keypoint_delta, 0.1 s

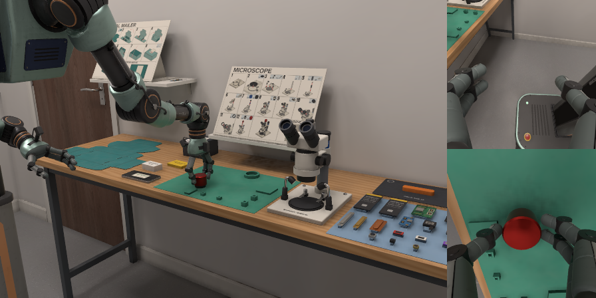R -100 496 1412, 0 100 0, 59 0 81, 50, tips 0 -34 146, 12 33 146, -12 33 147. L -528 397 1245, 77 47 -43, -48 0 -88, 91, tips 0 55 146, 12 -54 146, -12 -54 146. Base. Camera 532, -1 27 96, 100 3 0

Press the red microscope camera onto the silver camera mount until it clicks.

R500500500505500508494500493t500506500i500495500m500495500 L500500500498500496502500504t500500500i500500500m500500500 B500500500
